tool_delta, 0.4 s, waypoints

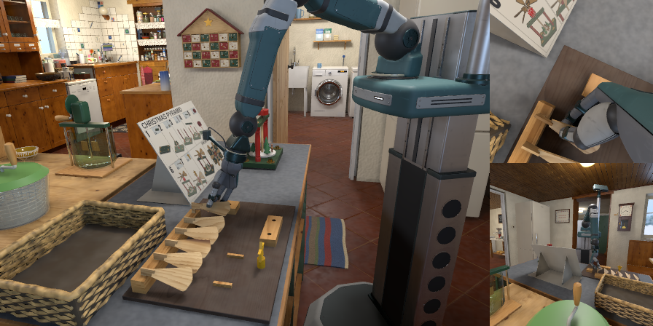R -104 412 824, -51 63 -59, 20 75 63, 0, tips 15 41 124, 21 53 126, 4 53 125. Base. Camera 479, -1 34 94, 100 3 0

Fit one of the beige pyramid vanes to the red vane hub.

R501494494500500500501t501516494i499487495m501493498 B500500500
